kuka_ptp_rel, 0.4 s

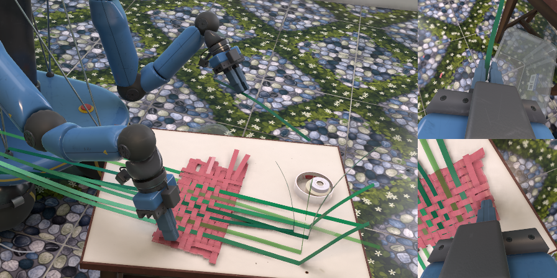R joints -6 58 64 5 -97 -12, 779 -118 449, 39 13 -91, 34 -94 1, 0. L joints 53 9 135 37 -103 -31, 435 471 417, 76 3 -65, 1 -100 -4, 12. Torso joints 19. Camera 1404 -740 1373, -53 60 -60, 69 72 10

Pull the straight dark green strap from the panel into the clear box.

L: PTP_REL {A1 5.09, A2 -0.03, A3 -8.12, A4 4.74, A5 -5.44, A6 -19.69}
L: GRIP(8.3)
